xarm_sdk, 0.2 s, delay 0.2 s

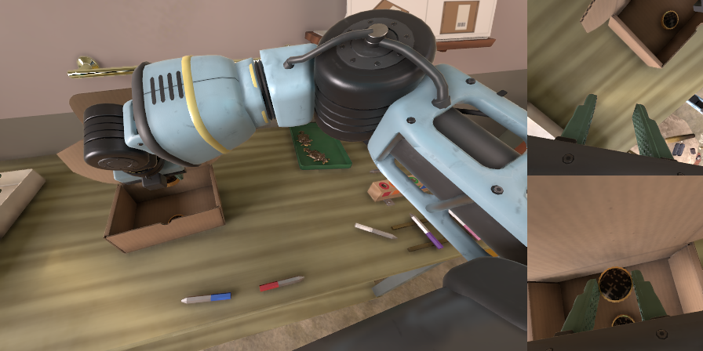R 594 103 100, 51 0 -86, 1 -100 0, 40. L 540 330 213, 0 -17 -99, -86 -51 9, 45. Base. Head -17 46. Camera 227 -23 430, 67 -20 -72, -29 -96 0
right.set_servo_cartesian([594.4, 102.8, 99.9, 179.7, -30.3, 0.9])
right.set_gripper_position(308)
left.set_servo_cartesian([539.8, 329.7, 212.7, 174.8, -8.5, -58.4])
left.set_gripper_position(345)
base.move(0.0, 0.0, 0.0)
head.move(-17.1, 45.9)

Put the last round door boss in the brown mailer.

right.set_servo_cartesian([595.9, 111.6, 35.1, 179.8, -30.5, 1.2])
right.set_gripper_position(231)
left.set_servo_cartesian([539.8, 329.5, 213.0, 174.8, -8.5, -58.4])
base.move(0.1, 0.0, 0.0)
